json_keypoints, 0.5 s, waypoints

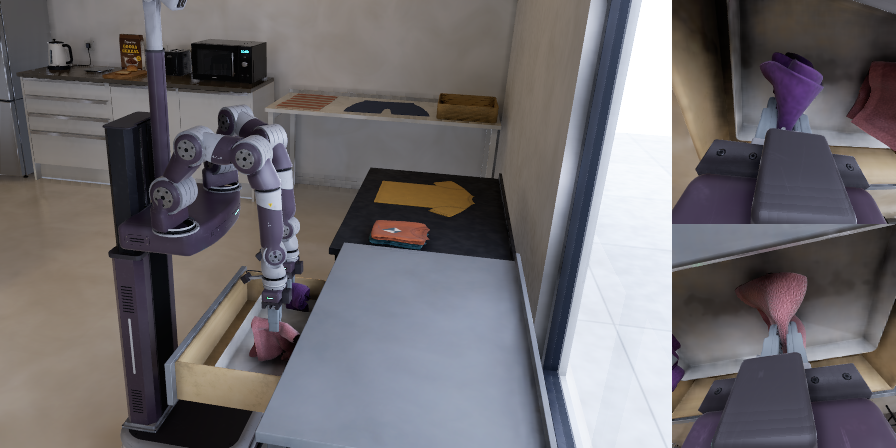R 364 -233 795, 3 -4 -100, 1 -100 4, 13. L 346 -12 774, 5 -9 -99, -1 -100 9, 21. Base. Camera 789 -1728 1723, -16 92 -37, 98 19 4
{"right": {"points": [361.0, -228.2, 914.7, 363.9, -216.9, 794.2, 364.2, -249.6, 795.5]}, "left": {"points": [340.1, -1.0, 893.3, 345.7, -32.8, 775.9, 345.9, 8.2, 772.0]}, "base": [0.0, 0.0, 0.000]}

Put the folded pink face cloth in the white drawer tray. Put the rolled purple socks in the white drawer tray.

{"right": {"points": [361.9, -297.5, 850.0, 365.4, -304.5, 729.5, 365.5, -331.5, 734.2]}, "left": {"points": [341.4, 0.5, 835.2, 346.8, -41.3, 721.7, 347.2, -10.6, 714.8]}}
